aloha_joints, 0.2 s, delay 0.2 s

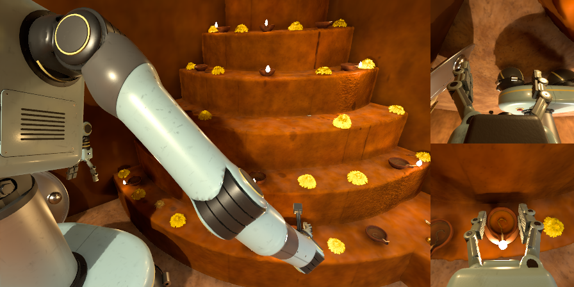R joints -4 46 51 -5 36 -139, 348 -647 58, 83 0 -56, 8 -99 12, 61. L joints 29 0 92 0 -115 0, 420 241 99, -35 0 -94, 0 -100 0, 104. Torso joints 24. Camera -237 -541 692, 85 22 -47, 23 -97 -5
[0.509, 0.001, 1.611, 0.003, -2.012, -0.001, 1.00, -0.067, 0.800, 0.894, -0.081, 0.630, -2.418, 0.59, 0.024]

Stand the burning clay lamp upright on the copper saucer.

[0.509, 0.001, 1.610, 0.003, -2.011, -0.001, 1.00, -0.054, 0.793, 0.875, -0.096, 0.640, -2.414, 0.55, 0.024]
